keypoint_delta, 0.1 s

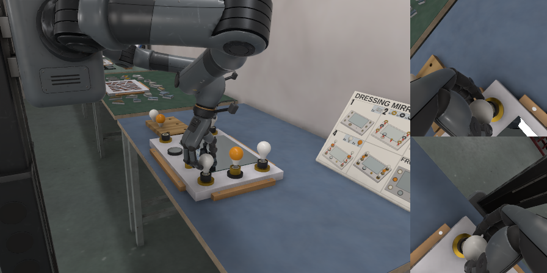R 4 401 843, 29 91 29, -76 41 -51, 36, tips 17 18 124, 26 72 124, 6 70 124, -13 40 64. L 34 402 1272, 7 91 -41, 31 -41 -86, 37, tips 16 -18 123, 26 -71 124, 6 -71 124, -13 -40 65. Base. Camera 507, 0 36 93, 100 -1 0

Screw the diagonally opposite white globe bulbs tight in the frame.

R488500522518506437529494484t501520496i499489498m500488497r500500497 L524500498435507515479494493t501483497i499508498m500509497r500500497 B500500500
